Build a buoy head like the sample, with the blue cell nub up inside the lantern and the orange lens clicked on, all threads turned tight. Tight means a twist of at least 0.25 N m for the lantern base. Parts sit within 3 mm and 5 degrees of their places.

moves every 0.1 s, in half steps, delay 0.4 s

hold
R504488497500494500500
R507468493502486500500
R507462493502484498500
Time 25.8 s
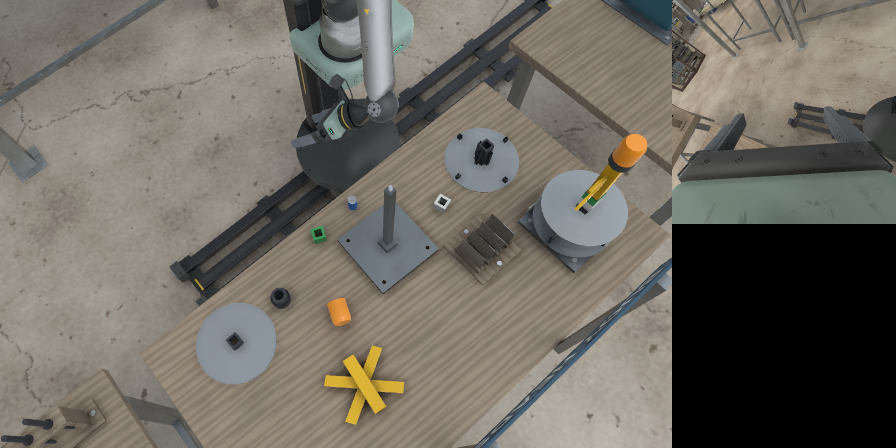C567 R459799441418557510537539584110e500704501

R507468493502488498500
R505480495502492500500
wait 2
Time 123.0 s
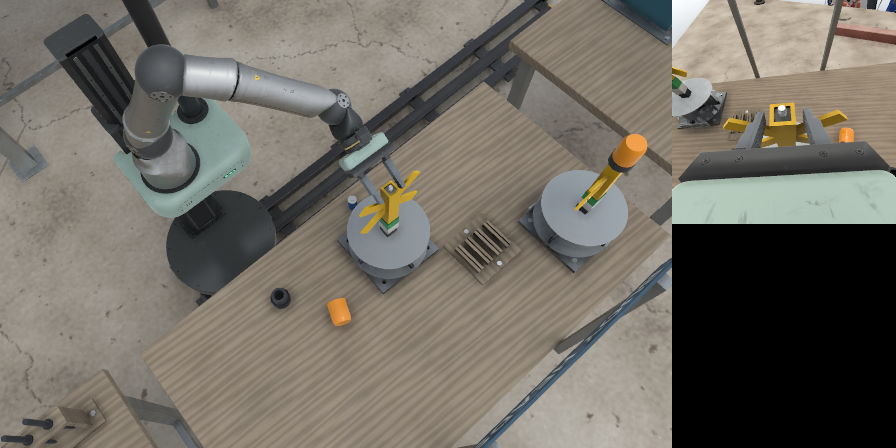C567 R512786389553553434422500438052e405707416

R451456553502500502500
R429486540507500507500
R422536505516500514528
R421562481521500517500
R423570473523500517500
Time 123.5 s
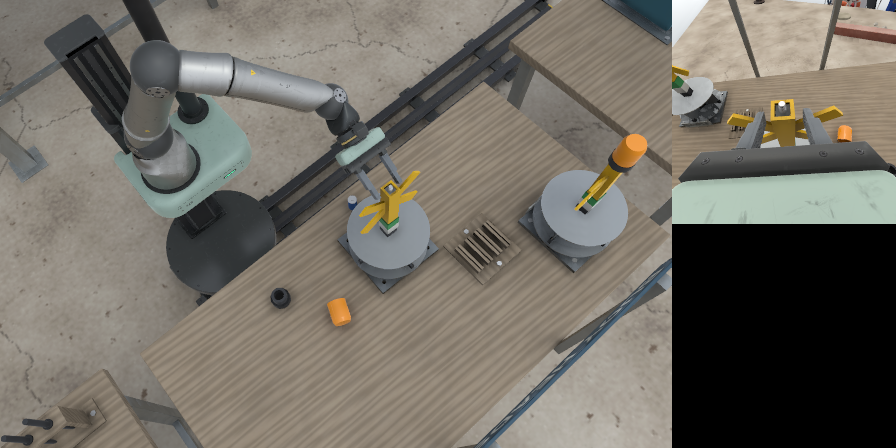C567 R508783393553554434422500438052e403705418

R430578463523502517500
R434578461523502519500
R437576456523500519500
R439576454521500517500
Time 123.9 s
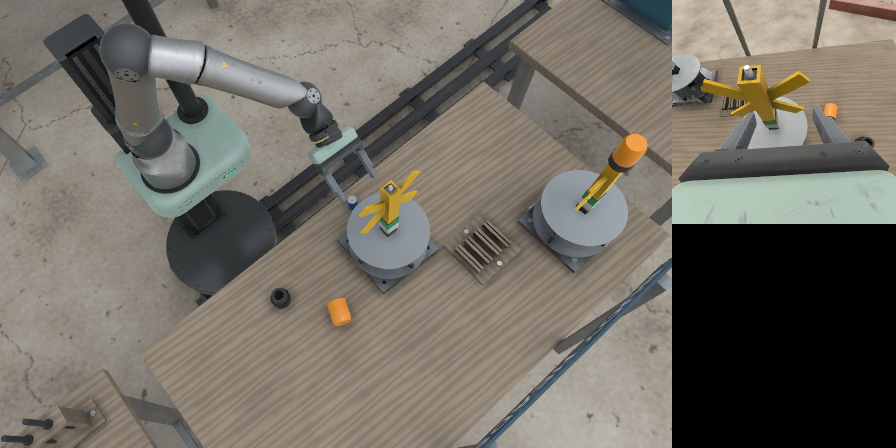C567 R491790394547566441422500438080e391700423

R439576452521502517500
R441576452523502517500
R440576450523500517500
R443574452523500517500
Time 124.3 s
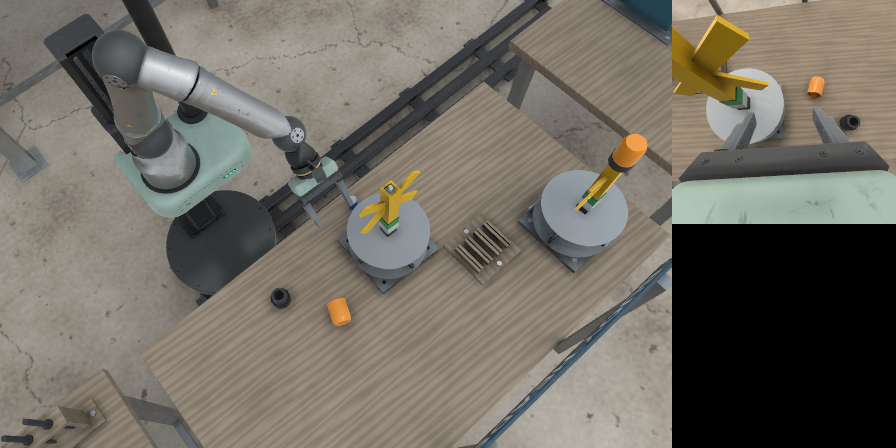C567 R477807384537581454421500438080e388699419

R443572452521502517500e496534414
R442574450521500517500e491542406
R440572450523500517500
R441572452523502517500
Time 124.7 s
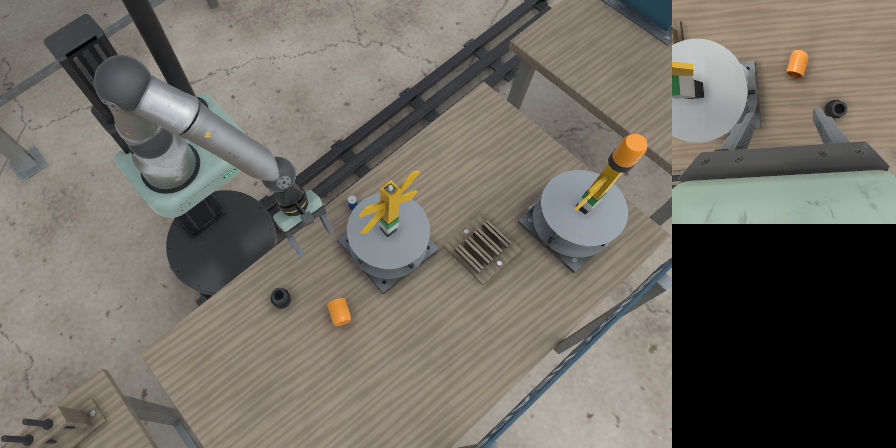C567 R463824373525591468421500439080e389703408

R441572452521502517500
R443570456520500515500
R451558465518500512500
R462542475514500510500
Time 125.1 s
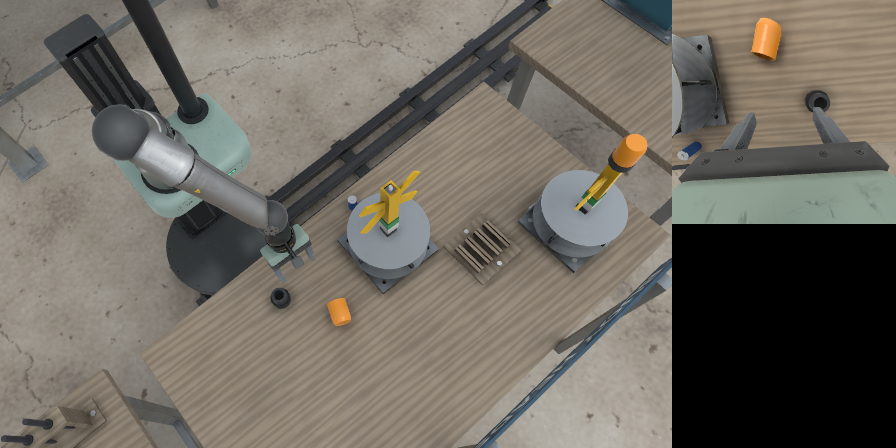C567 R450841362512598484421500439080e387712388

R480520487
hold
R500500500
hold
